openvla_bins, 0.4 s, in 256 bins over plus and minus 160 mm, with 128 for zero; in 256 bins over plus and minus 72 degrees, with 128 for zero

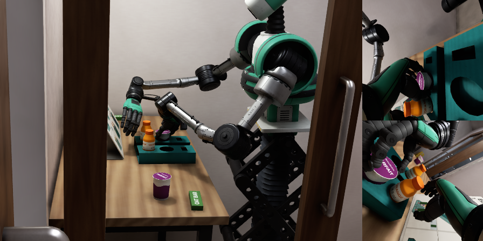R -196 46 1949, -30 95 -12, 30 -3 -95, 58, tips 15 10 124, 21 83 126, 4 83 125, -13 84 122, -27 86 109. L -68 55 1990, -46 67 58, -63 21 -75, 51, tips 14 -13 124, 21 -78 125, 4 -79 125, -13 -74 121, -28 -75 109. Base. Camera 699, 6 -95 -29

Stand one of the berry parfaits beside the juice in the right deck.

128 128 128 128 128 128 156 128 128 128 128 128 128 128 128 128 128 128 128 128 128 128 128 129 128 128 128 128 151 128 134 128 128 123 128 128 124 128 128 123 128 128 126 128 128 128 128
